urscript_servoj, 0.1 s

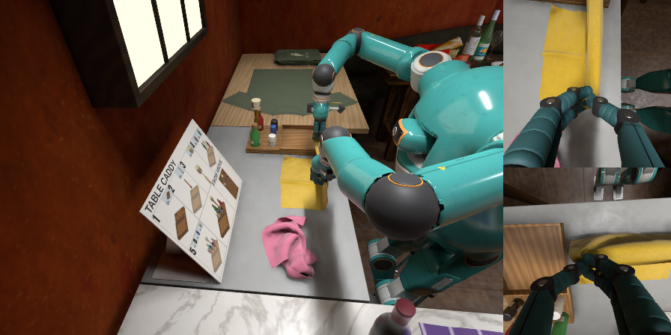R joints 83 79 -68 128 92 -83 -22, 369 -236 129, -1 1 -100, -1 100 1, 0, tips 0 -9 145, 12 2 147, -12 0 147. L joints 98 58 -86 124 -88 48 -94, 367 10 128, -1 -47 -88, -100 -1 1, 0, tips 0 4 145, 12 -1 147, -12 -4 148. Torso joints 463. Base. Camera 485 718 711, 11 -78 -61, -99 -11 -4
servoj([1.4467, 1.3847, -1.1949, 2.2366, 1.6050, -1.4460, -0.3920]) # right
rq_move(255) # right
set_thumb([0.000, -0.009, 0.145]) # right
set_index([0.012, 0.002, 0.147]) # right
set_middle([-0.012, 0.000, 0.147]) # right
servoj([1.7189, 1.0179, -1.5046, 2.1612, -1.5409, 0.8392, -1.6436]) # left
rq_move(255) # left
set_thumb([0.000, 0.004, 0.145]) # left
set_index([0.012, -0.001, 0.147]) # left
set_middle([-0.012, -0.004, 0.148]) # left
set_torso([0.463])
set_base([0.000, 0.000, 0.0000])

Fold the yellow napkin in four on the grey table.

servoj([1.4326, 1.3432, -1.2037, 2.1037, 1.5861, -1.4452, -0.4887]) # right
set_thumb([0.000, 0.007, 0.138]) # right
set_index([0.012, -0.011, 0.141]) # right
set_middle([-0.012, -0.011, 0.141]) # right
servoj([1.6985, 0.9563, -1.4946, 2.0183, -1.4887, 0.8526, -1.7526]) # left
set_thumb([0.000, -0.010, 0.138]) # left
set_index([0.012, 0.011, 0.141]) # left
set_middle([-0.012, 0.011, 0.141]) # left
